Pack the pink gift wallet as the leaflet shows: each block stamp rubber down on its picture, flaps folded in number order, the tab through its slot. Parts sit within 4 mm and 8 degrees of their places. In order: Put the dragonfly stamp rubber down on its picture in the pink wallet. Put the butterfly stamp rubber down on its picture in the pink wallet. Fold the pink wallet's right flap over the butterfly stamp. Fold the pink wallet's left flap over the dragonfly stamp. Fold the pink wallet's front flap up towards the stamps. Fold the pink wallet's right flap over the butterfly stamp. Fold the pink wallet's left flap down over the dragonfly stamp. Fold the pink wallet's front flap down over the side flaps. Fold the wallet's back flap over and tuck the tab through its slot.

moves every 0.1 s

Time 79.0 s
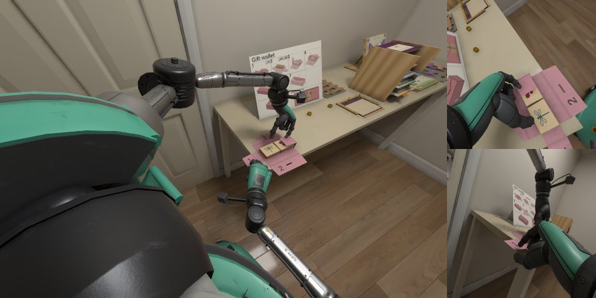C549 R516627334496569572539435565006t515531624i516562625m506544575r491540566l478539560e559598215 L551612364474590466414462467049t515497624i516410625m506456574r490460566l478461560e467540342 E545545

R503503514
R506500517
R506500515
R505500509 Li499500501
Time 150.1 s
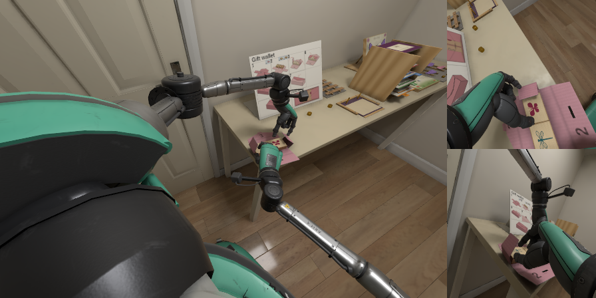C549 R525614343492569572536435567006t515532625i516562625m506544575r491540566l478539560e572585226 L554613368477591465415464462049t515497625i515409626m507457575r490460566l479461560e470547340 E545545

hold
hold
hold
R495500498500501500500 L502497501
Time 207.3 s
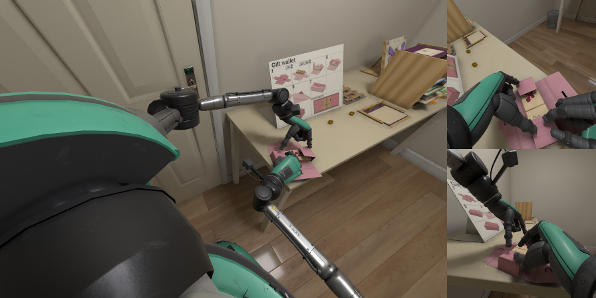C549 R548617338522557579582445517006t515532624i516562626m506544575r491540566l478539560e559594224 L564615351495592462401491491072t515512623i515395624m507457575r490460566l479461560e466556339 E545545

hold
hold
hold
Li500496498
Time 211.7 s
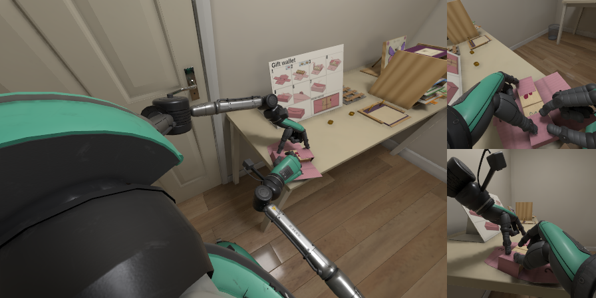C549 R548617338522557579582445517007t515530624i516562626m506544575r491540566l478539560e559594224 L562617351506590456401500488073t516512623i515391622m507457575r490460566l479461560e460559338 E545545

R501491498498498497500
R501490495497497495500
R501492492496496492500t497493501 Lt498498501
R500494485495495489500t499498500 Li499499499
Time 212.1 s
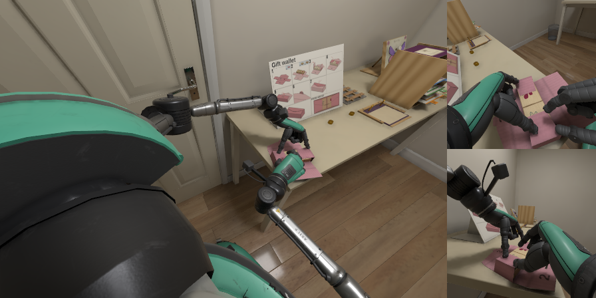C549 R548613336523559577576439523020t510518626i516562626m506544575r491540566l478539560e562593222 L562617351506590456401501488073t517512623i516391622m507457575r490460566l479461560e460559337 E545545

R501496480495493487500t501503500 Lt497498500i499499499
R501498474494491485500t504511499
R501498472493491483500t505512499e528494479
R500499472492491483500e527492481 Lt497499500i499500499
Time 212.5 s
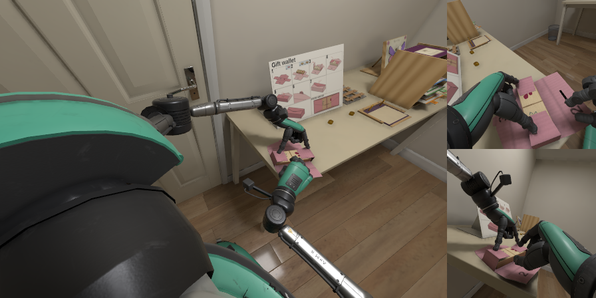C549 R548612325527560575558428537010t514528625i516562626m506544575r491540566l478539560e571592214 L562617350506590456401501488073t516512623i515391622m507457575r490460566l479461560e460559337 E545545

R500500475492491483500t502505499
R500503477493491483500
R500507479493491483500 Li499500499
R500512482493491484500 Li499500499
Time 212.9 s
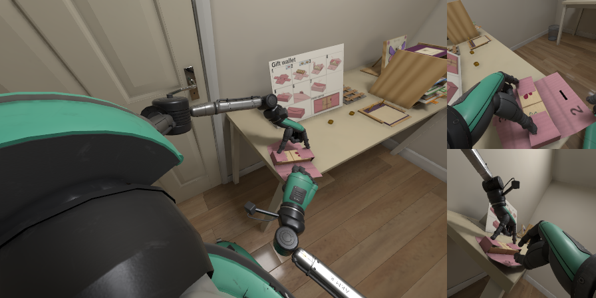C549 R548614315532561572534421551006t515531624i516562626m506544575r491540566l478539560e580589206 L562617350506590456401501488072t515512623i515392622m507457575r490460566l479461560e460559337 E545545

R500515487494492486500 Lt497499500
R500517494495494490500 Li499500499
R500516499497497494500e502498502 Li499500500
R499514502498498497500
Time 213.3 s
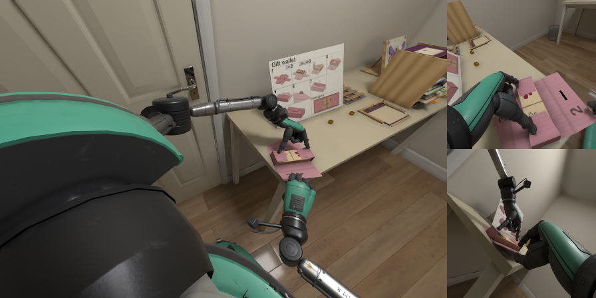C549 R548620313535561571520421558006t515531624i516562626m506544575r491540566l478539560e583587204 L562617350507590456401501488073t515512623i515391622m507457575r490460566l479461560e460559337 E545545

R499511503499499498500 Li500501500
R500507502 Lt498501499
Lt498503498i500503501
Lt498504498
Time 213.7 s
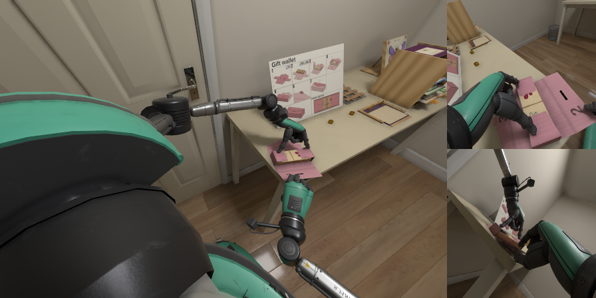C549 R548623313535561571519421559006t515531624i516562626m506544575r491540566l478539560e582587205 L562617350506590456401501488073t514513622i515392623m507457575r490460566l479461560e460559337 E545545

Li499502500
hold
hold
hold
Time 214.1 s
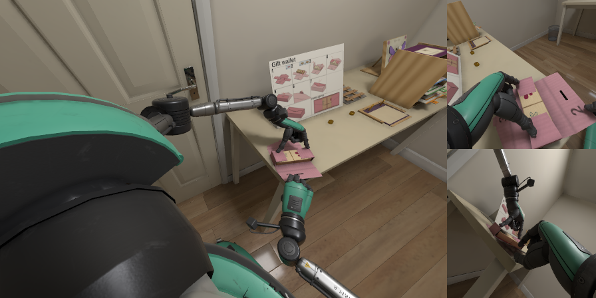C549 R548623313535561571519421559006t515531624i516562626m506544575r491540566l478539560e582587205 L562617350507590456401502488075t513515621i515393623m507457575r490460566l479461560e460559337 E545545

hold
R500500504 L498505499t500500499i499500499
R499500507 L498505498500500501500
R499499511 L498506498t501500500
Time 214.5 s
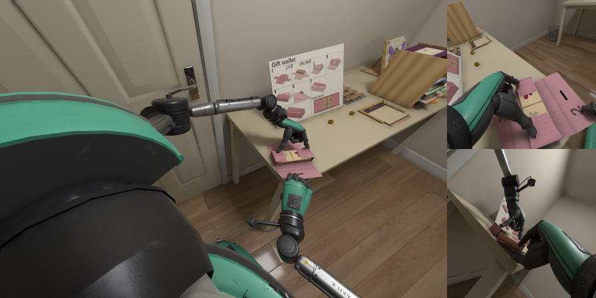C549 R548623315535561571519421559006t515531624i516562626m506544575r491540566l478539560e582587206 L562617350508590457401503488076t514516620i515393623m507457575r490460566l479461560e459560337 E545545

R499499512 L498506498500500500500t500501500i499499499
R500496511 L498506498t501501500
R499493508
R499488508500500501500
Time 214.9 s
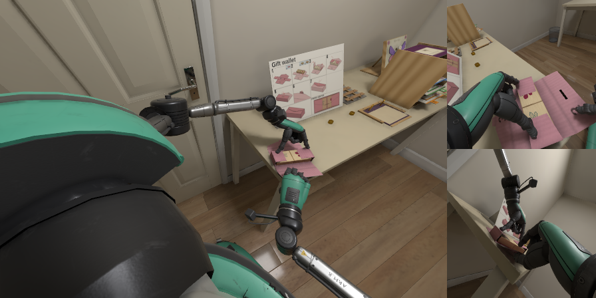C549 R548621319535561571519421559006t515531624i516562626m506544575r491540566l478539560e581587208 L562617350509590457401504487078t514517619i515393623m507457575r490460566l479461560e458560337 E545545

R499484509500501502500
R500480511502502503500e500496509 Li500499499
R500480512503503504500
R500481514504504507500 Li500499499
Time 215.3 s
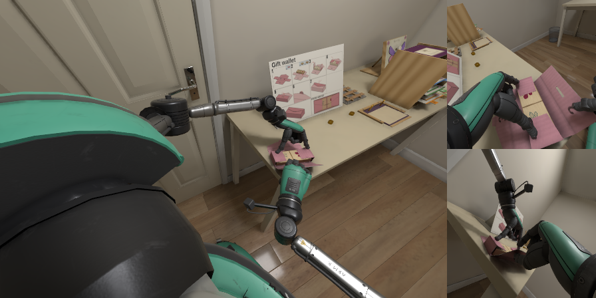C549 R547613324534561571525421556007t515531624i516562626m506544575r491540566l478539560e581586212 L562618350509590457401504488078t514517619i515392623m507457575r490460566l479461560e459560337 E545545

R500485515504505510500
R500488516506507512500
R501491515507508514500 Li499499499
R501493515507508514500
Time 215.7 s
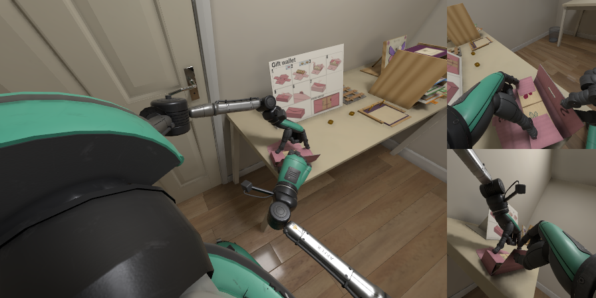C549 R548609330531561573543423546007t515531624i516562626m506544575r491540566l478539560e575589216 L562618350509590457401504487078t514518619i515392623m507457575r490460566l479461560e459560337 E545545

R501496515507508515500t501501500
R500498515507508515500e482505514
R500500514507508515500t501502500e482504513
R501502511508509514500e482504511
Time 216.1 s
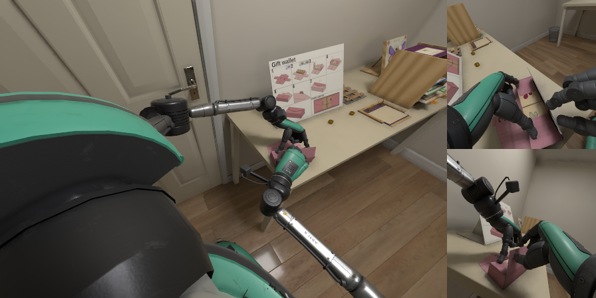C549 R548608335527559576561429534007t515531624i516562626m506544575r491540566l478539560e568591221 L562618350509590457401504488078t514518619i515392623m507457575r490460566l479461560e459560337 E545545

R502504507508509514500 Lt501499501
R502507503507508515500
R502508502506508514500
R501509501506507512500
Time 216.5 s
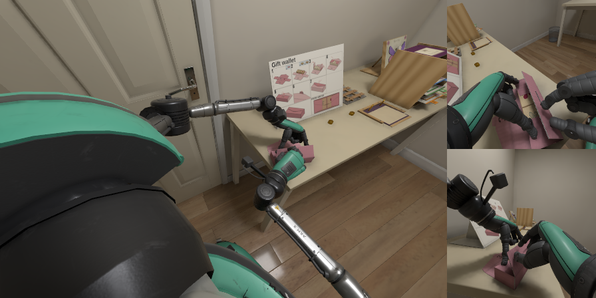C549 R548610337525556579579441517004t516534624i516562626m506544575r491540566l478539560e562593223 L562618350509590457401503488078t514518620i515392623m507457575r490460566l479461560e459560337 E545545

R501509500505506510500t500499500 Li500500499
R501506500503504506500t500498500
Rt499497501
Rt499496501
